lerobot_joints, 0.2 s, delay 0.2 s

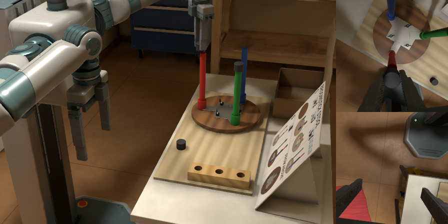R joints 99 81 -66 140 -63 109 -115, 331 -389 330, 0 0 -100, 2 100 0, 128. L joints 100 66 -78 127 107 -104 -79, 442 342 313, 0 -1 -100, 61 -79 0, 33. Torso joints 663. Base. Camera 776 -1236 944, -25 83 -50, 96 27 -2
{"right_j1.pos": 98.6, "right_j2.pos": 81.1, "right_j3.pos": -65.9, "right_j4.pos": 140.0, "right_j5.pos": -63.3, "right_j6.pos": 108.8, "right_j7.pos": -114.9, "right_grip.pos": 100, "left_j1.pos": 100.3, "left_j2.pos": 66.4, "left_j3.pos": -77.9, "left_j4.pos": 127.4, "left_j5.pos": 106.7, "left_j6.pos": -104.0, "left_j7.pos": -78.5, "left_grip.pos": 26, "t1.pos": 662.5, "forward.pos": 0.0, "left.pos": 0.0, "turn_left.pos": 0.0}

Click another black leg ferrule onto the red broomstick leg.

{"right_j1.pos": 98.6, "right_j2.pos": 81.1, "right_j3.pos": -65.9, "right_j4.pos": 140.0, "right_j5.pos": -63.3, "right_j6.pos": 108.8, "right_j7.pos": -114.9, "right_grip.pos": 100, "left_j1.pos": 99.8, "left_j2.pos": 66.4, "left_j3.pos": -78.2, "left_j4.pos": 126.8, "left_j5.pos": 105.9, "left_j6.pos": -103.8, "left_j7.pos": -79.3, "left_grip.pos": 0, "t1.pos": 662.5, "forward.pos": 0.0, "left.pos": 0.0, "turn_left.pos": 0.0}
